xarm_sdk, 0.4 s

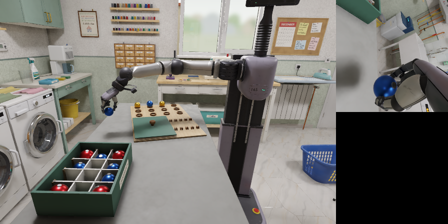R 302 -751 1003, -13 -16 -98, 77 -64 0, 28, tips 12 11 105, 12 67 105, 5 36 58, -8 35 51. Base. Camera 1128 -324 1315, -93 -14 -34, -16 99 2
arm.set_servo_cartesian([301.7, -750.7, 1003.1, -180.0, 12.1, 50.6])
arm.set_gripper_position(291)
arm.move_thumb(12.1, 11.4, 104.5)
arm.move_index(12.5, 66.9, 105.5)
arm.move_middle(5.4, 36.3, 57.5)
arm.move_ring(-8.3, 34.9, 50.8)
base.move(0.0, 0.0, 0.0)

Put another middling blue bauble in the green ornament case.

arm.set_servo_cartesian([301.7, -750.6, 1003.2, -180.0, 12.1, 50.6])
arm.set_gripper_position(137)
arm.move_thumb(12.5, 16.4, 104.3)
arm.move_index(12.9, 63.3, 105.6)
arm.move_middle(5.4, 36.3, 58.3)
arm.move_ring(-8.3, 34.9, 50.7)
base.move(125.8, 17.7, 0.1)
